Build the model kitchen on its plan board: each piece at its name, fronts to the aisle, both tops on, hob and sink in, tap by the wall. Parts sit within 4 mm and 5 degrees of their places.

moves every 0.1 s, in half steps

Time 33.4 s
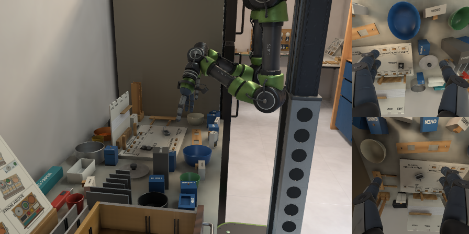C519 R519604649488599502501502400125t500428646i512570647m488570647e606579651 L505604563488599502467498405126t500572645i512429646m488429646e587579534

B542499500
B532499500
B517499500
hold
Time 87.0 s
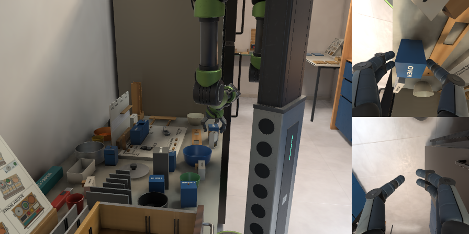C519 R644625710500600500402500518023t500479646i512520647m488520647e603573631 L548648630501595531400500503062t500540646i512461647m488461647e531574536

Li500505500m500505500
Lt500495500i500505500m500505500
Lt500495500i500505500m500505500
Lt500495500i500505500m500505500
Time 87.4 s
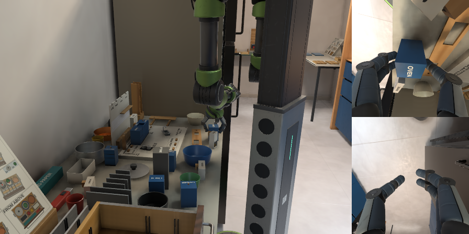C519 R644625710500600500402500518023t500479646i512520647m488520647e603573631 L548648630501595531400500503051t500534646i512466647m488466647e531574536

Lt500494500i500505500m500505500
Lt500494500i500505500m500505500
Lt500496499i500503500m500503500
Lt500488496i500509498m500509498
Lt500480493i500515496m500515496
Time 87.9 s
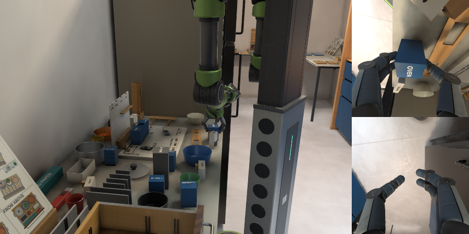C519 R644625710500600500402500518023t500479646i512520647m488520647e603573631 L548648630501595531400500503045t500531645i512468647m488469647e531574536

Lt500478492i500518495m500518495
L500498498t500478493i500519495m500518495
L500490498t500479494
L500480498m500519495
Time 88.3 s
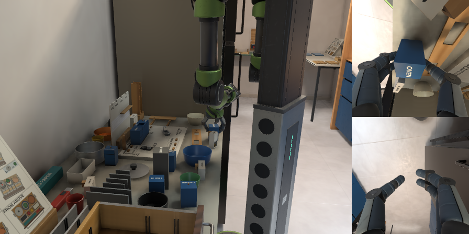C519 R644625710500600500402500518023t500479646i512520647m488520647e603573631 L548648630501595531400500503044t500530645i512469647m488469647e531574536

L500470498
L500468498
L501474496
L500482498
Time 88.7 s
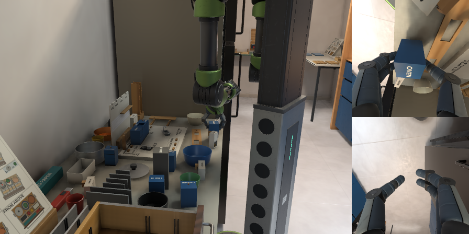C519 R644625710500600500402500518023t500479646i512520647m488520647e603573631 L548643630501595531400500503044t500530645i512469647m488469647e531574535

hold
hold
hold
hold
L501472496
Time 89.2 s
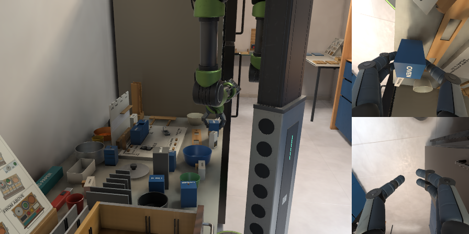C519 R644625710500600500402500518023t500479646i512520647m488520647e603573631 L548642630501595531400500503044t500530645i512469647m488469647e531574535

L495444495
L474414486
L445400477500502500500
L408416464
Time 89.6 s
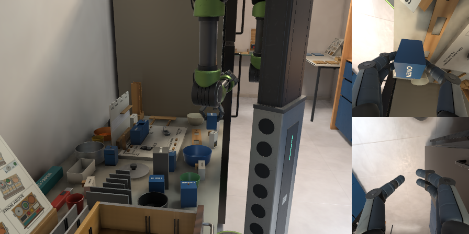C519 R644625710500600500402500518023t500479646i512520647m488520647e603573631 L544630628502595531400501503044t500530645i512469647m488469647e529574531

L377440454500504500500
L358464445500506500500
L350476442500506500500
L346482442500506500500
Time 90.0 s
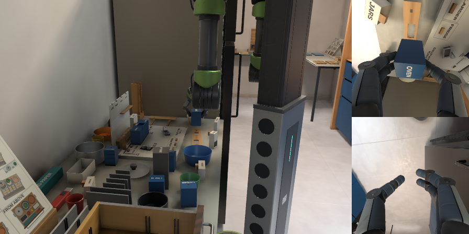C519 R644625710500600500402500518023t500479646i512520647m488520647e603573631 L522624620504595530400502506044t500530645i512469647m488469647e528573518

L346484442500506500500
L346484442500506500500
L346484440502506502500
L344484441502506502500
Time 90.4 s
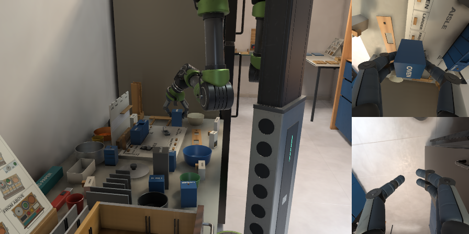C519 R644625710500600500402500518023t500479646i512520647m488520647e603573631 L498621612506595530401503510044t500530645i512469647m488469647e535571511

L345484439502506502500
L342484441500506502500
L342484441500506502500
R500498498 L342484441500506502500
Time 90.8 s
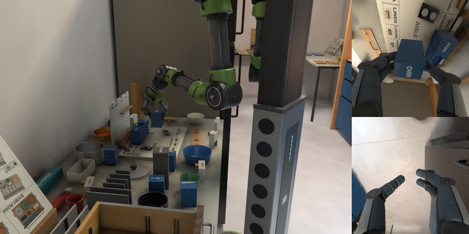C519 R644625710500600500402500518023t500479646i512520647m488520647e603573631 L473619603507595530401503514044t500530645i512469647m488469647e542572517

L344488443
L358504447500504500500
L379524454500504500500
L419550469
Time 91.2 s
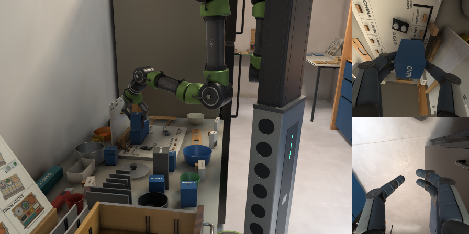C519 R644625710500600500402500518023t500479646i512520647m488520647e603573631 L452620595508595530401504516044t500530645i512469647m488469647e537574528

L458568482
L484580496
L498580502
L501574504
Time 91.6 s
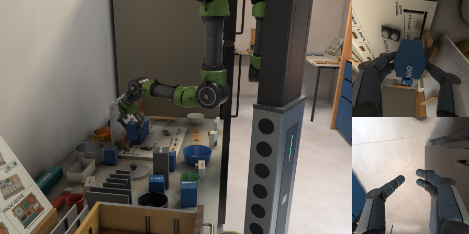C519 R644625710500600500402500518023t500479646i512520647m488520647e603573631 L448633594508595529401503517044t500530645i512469647m488469647e535574530

L502562502
L502542502
L502524500
hold
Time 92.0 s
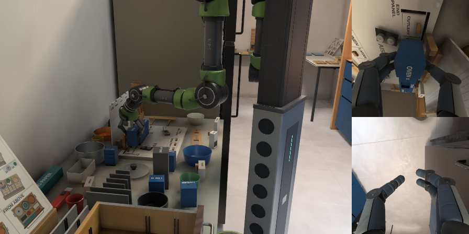C519 R644625710500600500402500518023t500479646i512520647m488520647e603573631 L448640595508595529401503517044t500530645i512469647m488469647e534574530

hold
hold
Lt500480495
hold
hold
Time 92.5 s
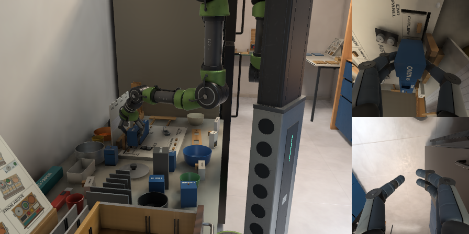C519 R644625710500600500402500518023t500479646i512520647m488520647e603573631 L448640595508595529401503517044t500530645i512469646m488469646e534574530

L500502498502502500500
L500504498
L502506498502502502500
L502506498
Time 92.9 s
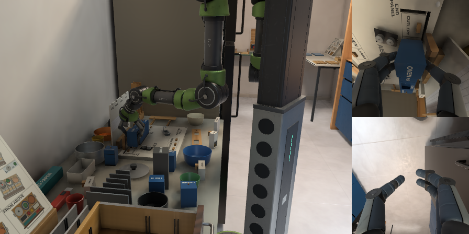C519 R644625710500600500402500518023t500479646i512520647m488520647e603573631 L448641595508595530402503517044t500530645i512469646m488469646e534574530

L502508498
L500508498
L500510498
L500510498
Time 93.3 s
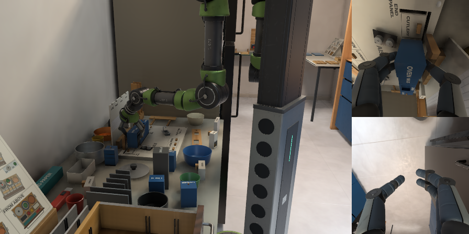C519 R644625710500600500402500518023t500479646i512520647m488520647e603573631 L448642595507595530402502518044t500530645i512469646m488469646e534574530

L500510498
L500510498
hold
hold
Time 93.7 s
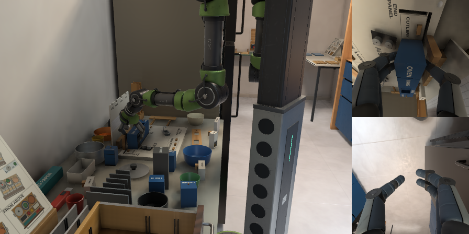C519 R644625710500600500402500518023t500479646i512520647m488520647e603573631 L448644595507595530402502518044t500530645i512469646m488469646e534574531

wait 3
L500502498t500490498i500510498m500510498
Lt500501500i500501500m500501500
Lt500502500i500499500m500499500
Lt500503500i500497500m500497500
Lt500503500i500496500m500496500
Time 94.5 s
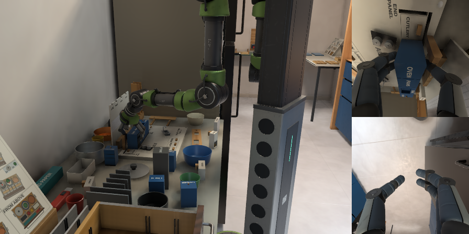C519 R644625710500600500402500518023t500479646i512520647m488520647e603573631 L448644595507595530402502518050t500533645i512467647m488467647e534574531

hold
Lt500502500i500499500m500498500
Lt500502500
L502484496t500504500i500497500m500497500
L501462496
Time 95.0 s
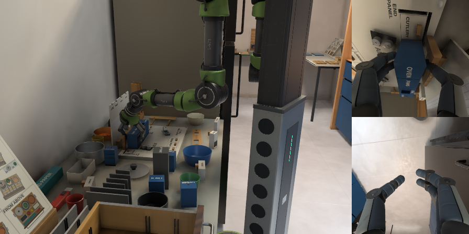C519 R644625710500600500402500518023t500479646i512520647m488520647e603573631 L448644595507595530402502518055t500536645i512464647m488464647e534574531

L500438498
L500420498i500499500m500499500
L499422494499486496500t500504500i500497500m500497500
L496442487496462487500i500497500m500497500
